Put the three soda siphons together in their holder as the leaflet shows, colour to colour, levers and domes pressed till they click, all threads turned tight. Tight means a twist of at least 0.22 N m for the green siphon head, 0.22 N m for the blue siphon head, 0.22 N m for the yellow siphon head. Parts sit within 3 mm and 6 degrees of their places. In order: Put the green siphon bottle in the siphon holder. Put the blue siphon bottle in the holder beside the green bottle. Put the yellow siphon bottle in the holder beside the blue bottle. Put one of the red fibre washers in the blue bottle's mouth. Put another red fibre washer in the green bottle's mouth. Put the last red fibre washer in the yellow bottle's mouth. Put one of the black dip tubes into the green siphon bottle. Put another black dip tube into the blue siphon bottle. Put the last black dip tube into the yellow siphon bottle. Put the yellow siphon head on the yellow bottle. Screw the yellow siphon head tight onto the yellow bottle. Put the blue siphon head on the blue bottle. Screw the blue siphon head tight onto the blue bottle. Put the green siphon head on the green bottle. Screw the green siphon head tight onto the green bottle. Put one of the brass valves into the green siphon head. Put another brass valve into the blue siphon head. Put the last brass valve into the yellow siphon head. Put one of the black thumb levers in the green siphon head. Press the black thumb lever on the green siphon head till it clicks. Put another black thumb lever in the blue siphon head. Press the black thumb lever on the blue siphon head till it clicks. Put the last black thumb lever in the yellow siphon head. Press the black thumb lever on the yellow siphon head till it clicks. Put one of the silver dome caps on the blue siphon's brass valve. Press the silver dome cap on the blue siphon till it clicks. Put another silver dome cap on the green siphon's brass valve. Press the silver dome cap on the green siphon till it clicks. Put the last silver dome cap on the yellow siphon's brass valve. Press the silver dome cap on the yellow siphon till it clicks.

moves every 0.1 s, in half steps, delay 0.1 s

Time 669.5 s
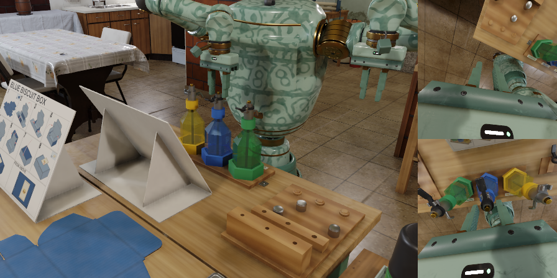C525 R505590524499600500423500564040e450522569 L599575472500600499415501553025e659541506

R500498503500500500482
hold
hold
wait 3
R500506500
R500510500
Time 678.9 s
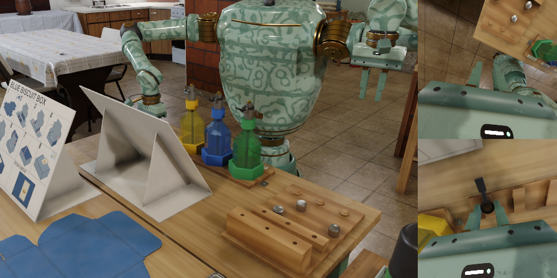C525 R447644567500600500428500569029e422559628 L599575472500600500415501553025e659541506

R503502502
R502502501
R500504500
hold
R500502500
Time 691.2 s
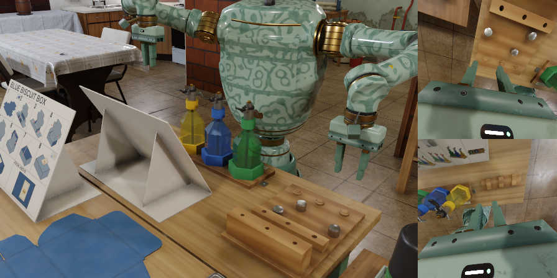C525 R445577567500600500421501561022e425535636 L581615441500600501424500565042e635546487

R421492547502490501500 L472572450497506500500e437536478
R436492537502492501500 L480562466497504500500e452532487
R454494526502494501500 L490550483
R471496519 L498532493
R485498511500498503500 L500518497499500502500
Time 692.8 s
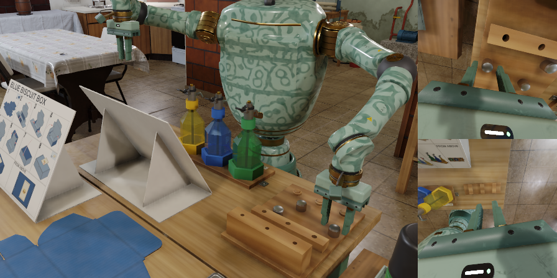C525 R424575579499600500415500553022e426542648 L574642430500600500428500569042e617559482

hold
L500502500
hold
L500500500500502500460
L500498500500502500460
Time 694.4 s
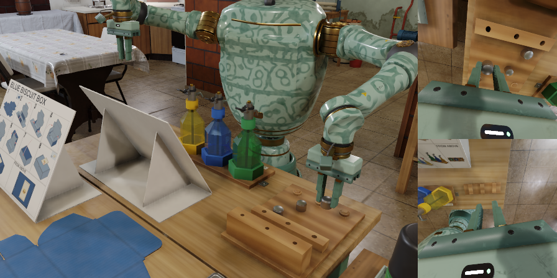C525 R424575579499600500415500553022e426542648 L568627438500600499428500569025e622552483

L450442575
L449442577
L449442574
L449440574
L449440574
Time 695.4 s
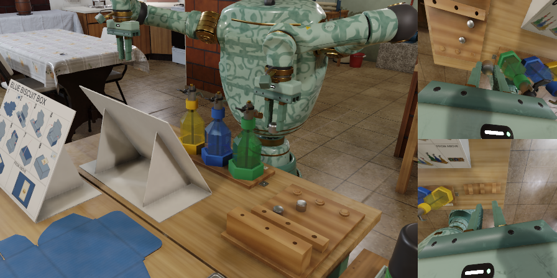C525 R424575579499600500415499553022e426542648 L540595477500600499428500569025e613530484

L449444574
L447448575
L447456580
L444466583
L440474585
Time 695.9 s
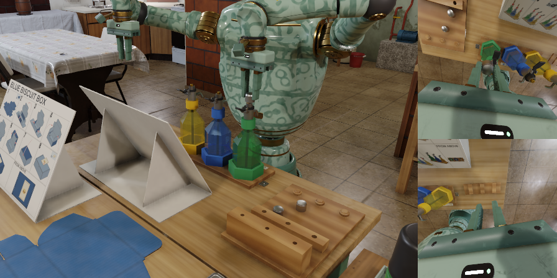C525 R424575579499600500415499553022e426542648 L525582498500600500428500569025e599517489

L441478584
L440478582
L447482575
L454488566
L469506546
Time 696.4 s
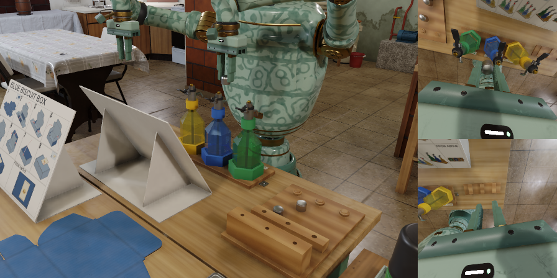C525 R424575579499600500415499553022e426542648 L510576519500600500428501569025e580509498

L480522527
L492524511
L498516503
hold
L502502501
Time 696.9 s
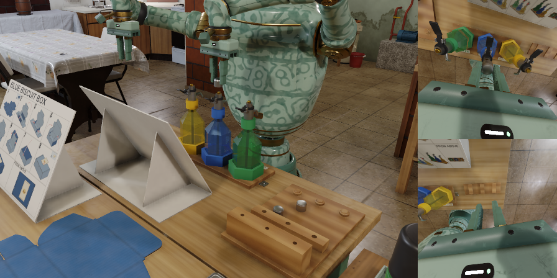C525 R424575579499600500415500553022e426542648 L505581524500600500428500569025e573510500

hold
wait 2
L502502501
L503506500
L503510500
L503510502
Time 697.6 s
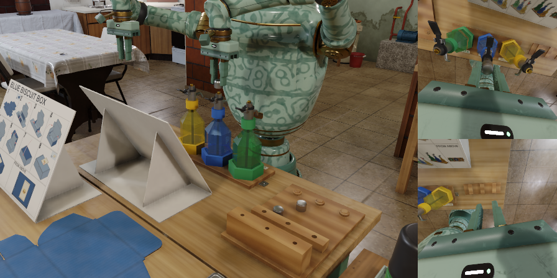C525 R424575579499600500415500553022e426542648 L506581524500600500428500569025e573510500

L503510502
L502510501
L500510500
L500510500
L502510501
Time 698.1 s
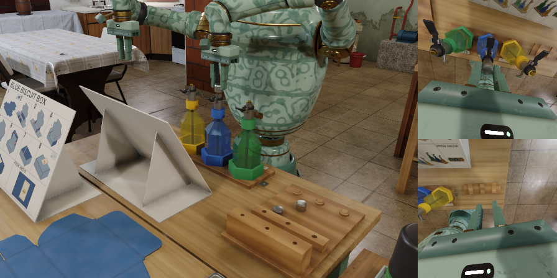C525 R424575579499600500415500553022e426542648 L506585524500600500428500569025e572511499

L502508501
L500506500
L500504500
L502506501
L500508500
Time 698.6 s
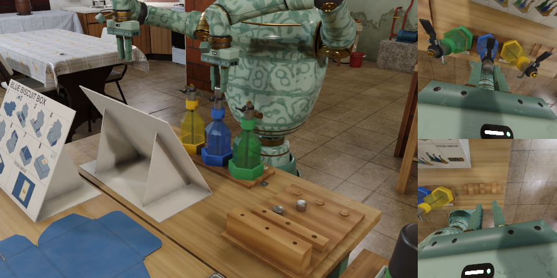C525 R424575579499600500415500553022e426542648 L506586524500600500428500569025e572512499

L500500500
hold
hold
hold
hold
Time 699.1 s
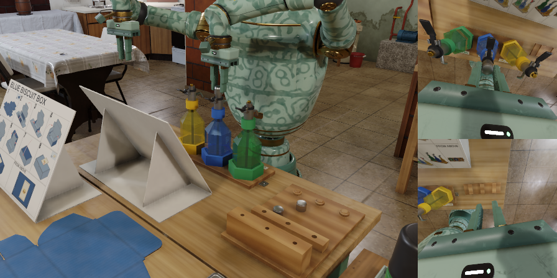C525 R424575579499600500415500553022e426542648 L506586524500600500428500569025e572512499

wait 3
L501500498
hold
L503500500
L504500501
L505500504
L502500504
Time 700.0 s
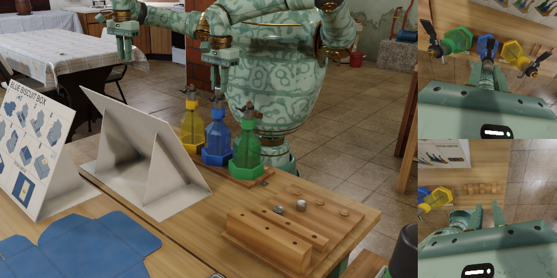C525 R424575579499600500415500553022e426542648 L506586524500600500428500569025e572512499

L499500504
L496500505
L494500501
hold
L498500496
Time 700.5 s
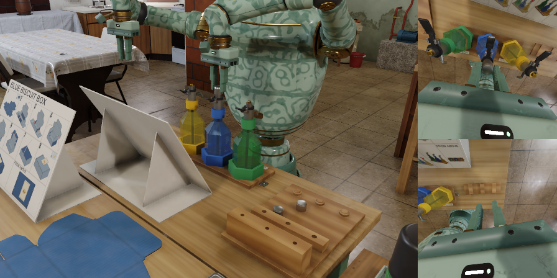C525 R424575579499600500415500553022e426542648 L506586525500600500428500569025e571512499

L501500496
L504500495
L504500498
L504500501
L505500504
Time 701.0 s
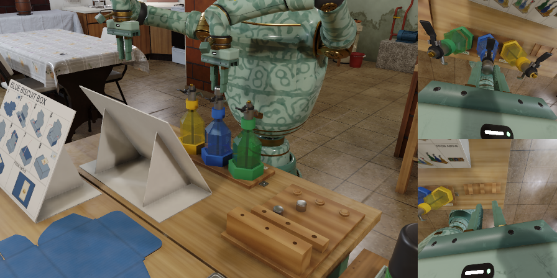C525 R424575579499600500415500553022e426542648 L506587524500600500428500569025e572513498

L504500505
hold
L499500502
hold
L500500500
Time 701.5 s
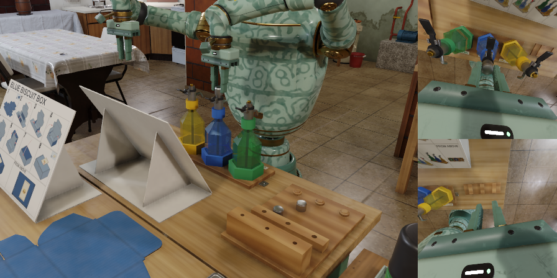C525 R424575579499600500415500553022e426542648 L506587525500600500428500569025e572512499

hold
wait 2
L500504500
L502508501
L502508501
L500506500
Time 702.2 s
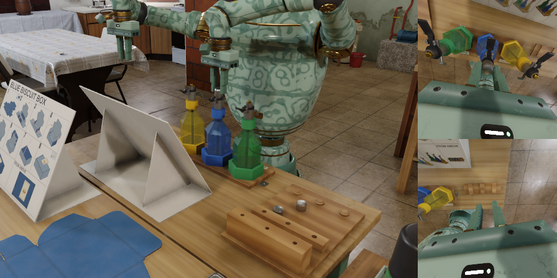C525 R424575579499600500415500553022e426542648 L506588525500600500428500569025e571513498

hold
L502500501
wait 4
L502504501
L502508501
L502512501
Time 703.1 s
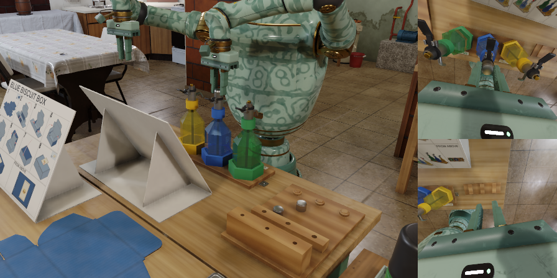C525 R424575579499600500415500553022e426542648 L506589524500600500428500569025e571514498

L502516501
L502520501
L502522501
L503522500
hold
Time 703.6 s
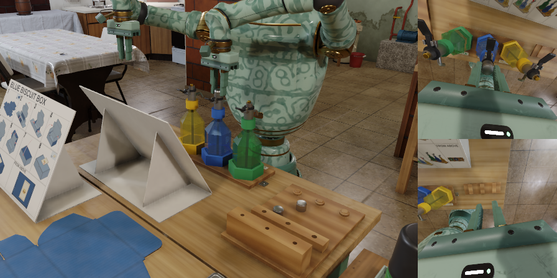C525 R424575579499600500415499553022e426542648 L506589525499600500428500569026e571514498

hold
hold
L502508501
L502502501501500498512
L502500501
hold
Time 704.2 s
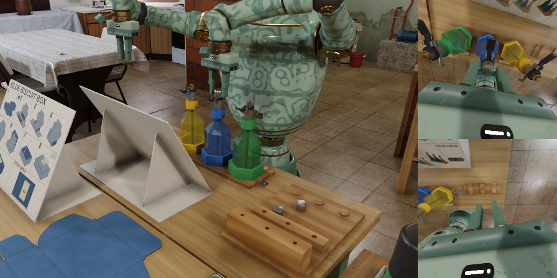C525 R424575579499600500415500553022e426542648 L506590524500600500428500569038e571514498

hold
L500496500
L500484500
L502470501
L502472501
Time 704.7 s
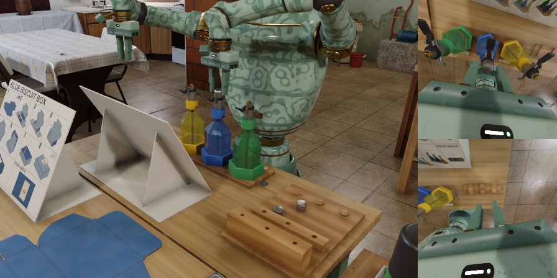C525 R424575579499600500415500553022e426542648 L506588525500600500428500569038e571514498

L500480500
L500490500
hold
hold
L502500501498500499462
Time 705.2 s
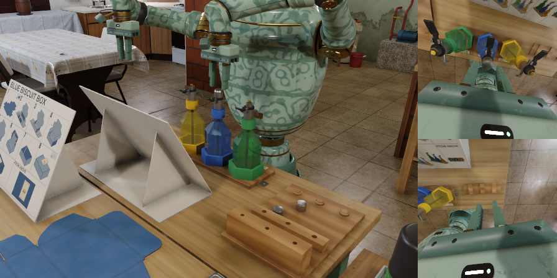C525 R424575579499600500415500553022e426542648 L506584524500600500428500569038e572511499

hold
L500500500500500500500
hold
hold
hold
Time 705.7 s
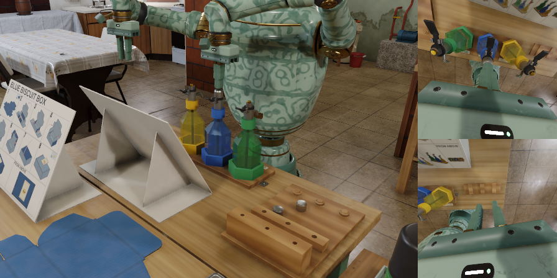C525 R424575579499600500415500553022e426542648 L506584524500600500428500569000e572511499

L502504501
L502508501
L502510501
L500512500
L500516500
L500522500
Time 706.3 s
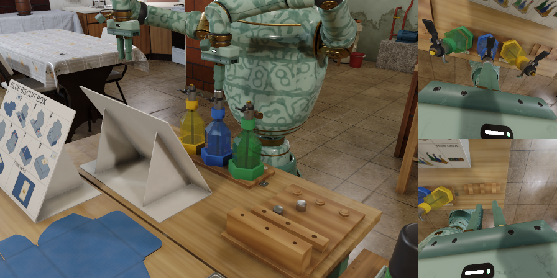C525 R424575579499600500415500553022e426542648 L506585524500600500428500569000e572512499

L500526500
L500530500
hold
hold
hold
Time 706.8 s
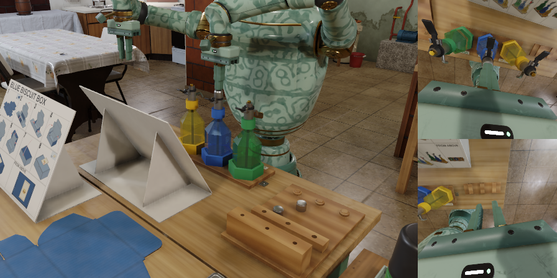C525 R424575580499600500415499553022e426542648 L506585524499600499428500569000e572512499

L502512501
L502496501500500500500
L500484503
L500478503
L502484501
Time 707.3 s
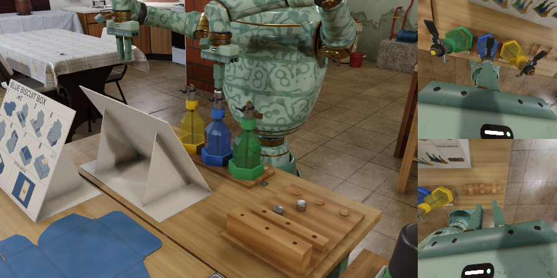C525 R424575579499600500415500553022e426542648 L506583525500600500428500569000e572511499

hold
hold
hold
L513500485500500500540
L529502467500500500540
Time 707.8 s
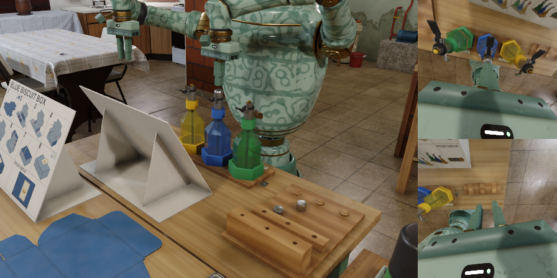C525 R424575579499600500415500553022e426542648 L506582524500600500428500569000e573510500

L546502444500500500533
L557502428
L562504422
L563506420
L565506418
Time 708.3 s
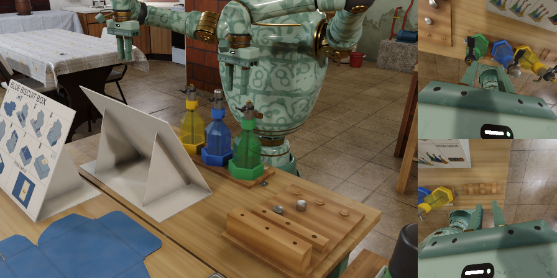C525 R424575579499600500415500553022e426542648 L520583507499600500428500569042e588513492

L563510420
L561524423
L557542428
L550558435
L546568440
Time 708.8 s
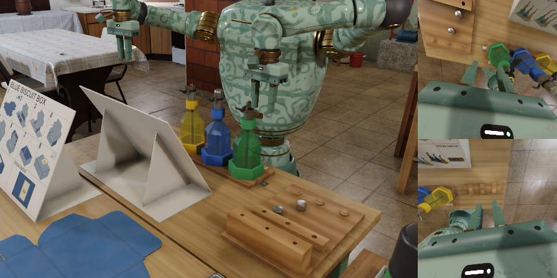C525 R424575579499600500415500553022e426542648 L536590486499600500428500569042e607522487

L544570443
L544572443
L545572441
L547572443
L546572444
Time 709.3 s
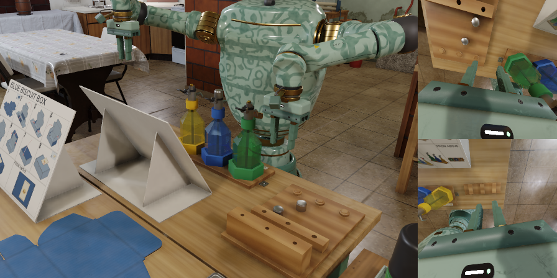C525 R424575579499600500415500553022e426542648 L548610471500600500428500569042e617536484

L544572443
L541570448
L536568454
L524558470
L512548484
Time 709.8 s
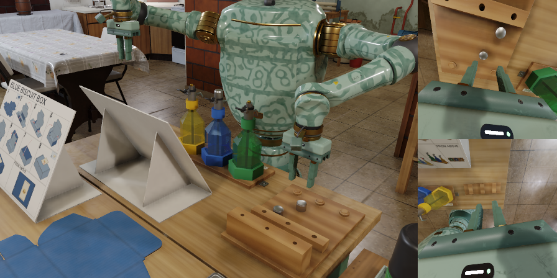C525 R424575579499600500415500553022e426542648 L559629457500600500428500569042e623548483

L503530492
L501516498
hold
hold
hold
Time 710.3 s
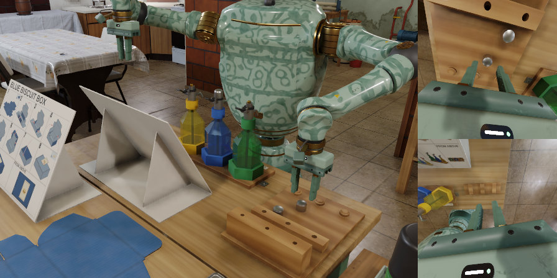C525 R424575579499600500415500553022e426542648 L560635456500600500428500569042e622552483

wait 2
L498514499
L498526499
L498532499
L498528499500500500500
L500522500
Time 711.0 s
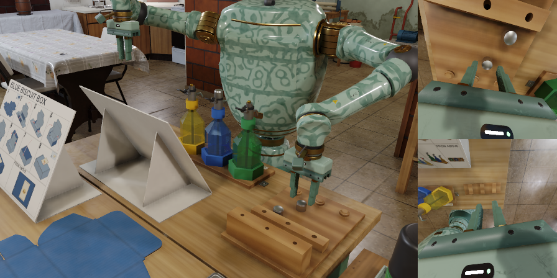C525 R424575579499600500415500553022e426542648 L560640456500600500428500569042e621555483

L502514501e494500498
L500506500
L500502500
hold
hold
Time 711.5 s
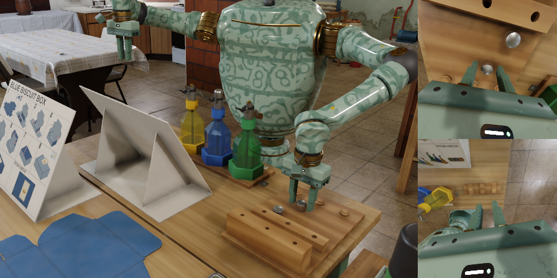C525 R424575579499600500415500553022e426542648 L560644456500600500428500569042e620556482

L500500500500500500460
L500500500500500500460
L500498500500500500460
L502498501500500500490
L502498501500500500490
L500498500500500500490
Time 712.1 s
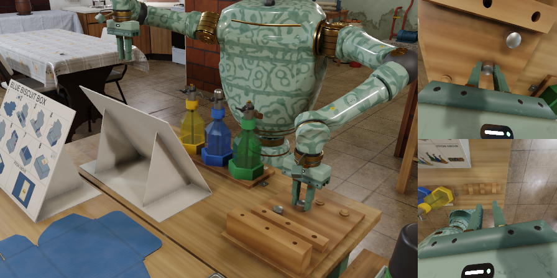C525 R424575579499600500415500553022e426542648 L560644456500600500428500569026e620556482

hold
hold
hold
L500500503
hold
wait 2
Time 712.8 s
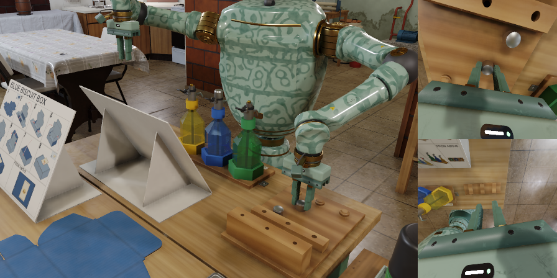C525 R424575579499600500415500553022e426542648 L560644456500600500428500569026e620556482

L500478500
L499456504
L490434517
L479420532
L470418548
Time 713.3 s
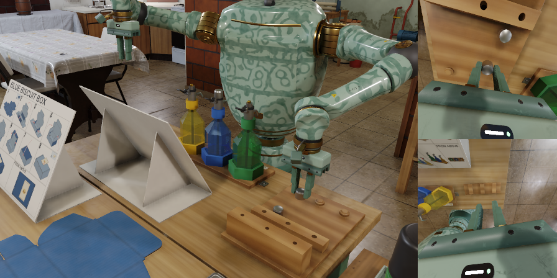C525 R424575579499600500415500553022e426542648 L558633458500600500428500569026e621552483

L464420556
L462424559
L461424561
L462424559
L462424559
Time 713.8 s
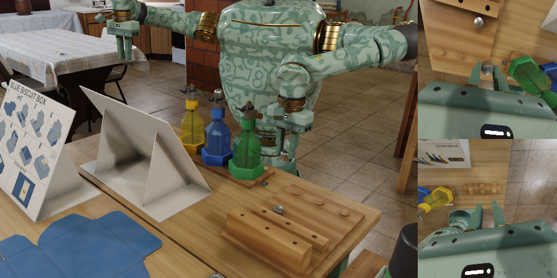C525 R424575579499600500415500553022e426542648 L549612472500600499428500569026e619540483

L461422561e466442510
L461424561
L461424561
L462426559
L462428559
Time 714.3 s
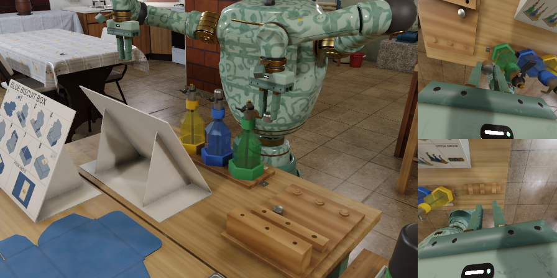C525 R424575579499600500415499553022e426542648 L538592488500600499427500569026e611525486

L462430559
L466444554
L473462544
L479488532
L486510519
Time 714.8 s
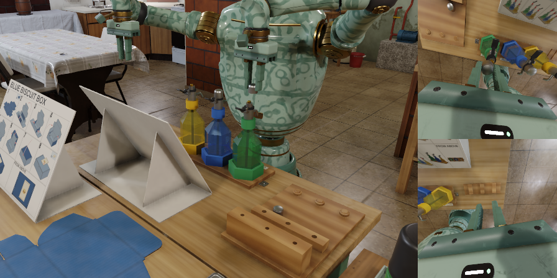C525 R424575579499600500415499553022e426542648 L529577501500600499427500569026e601513491

L495518511
L500512503
L502506501
hold
L500500500
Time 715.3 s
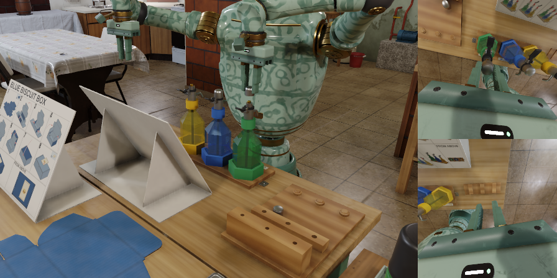C525 R424575579499600500415500553022e426542648 L527581503500600500427500569026e598514491

hold
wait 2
L502502501
L502506501
L500508500
L500508500
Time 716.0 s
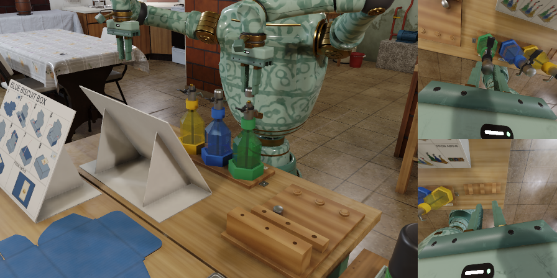C525 R424575579499600500415500553022e426542648 L527582503500600500427500569026e598514491

L502508501
L502508501
L502508501
L500510500
L500510500
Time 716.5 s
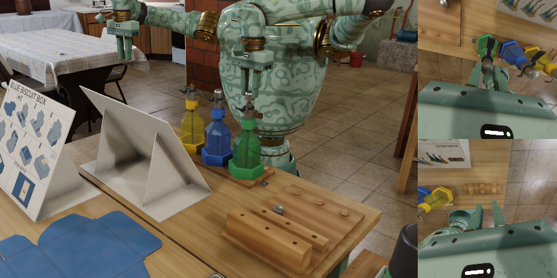C525 R424575579499600500415500553022e426542648 L527584503500600500427500569026e598515490

L502508501
L502508501
L500506500
L500506500
L500504500
